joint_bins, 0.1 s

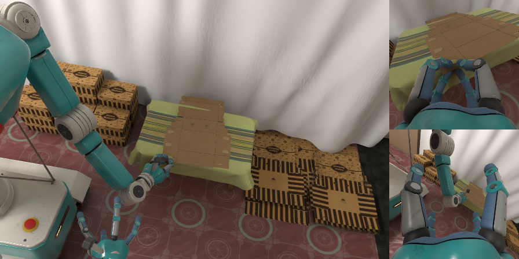R joints 43 23 -10 89 105 -88 31, 457 -71 446, -31 94 -15, 90 25 -35, 126, tips 0 -73 123, 72 0 123, 0 72 123, -72 0 123. L joints 54 -7 -5 25 99 83 76, 532 289 196, 37 88 -29, 80 -14 58, 15, tips 0 15 122, 13 0 121, 0 -13 121, -13 0 121. Torso joints 19. Camera 661 -401 1263, -4 63 -78, 99 15 7

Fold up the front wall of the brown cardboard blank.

128 128 128 128 128 128 128 255 128 128 128 128 128 128 128 128 128 128 128 128 129 128 130 129 129 132 127 0 128 124 125 123 128 124 128 133 124 133 128 124 128
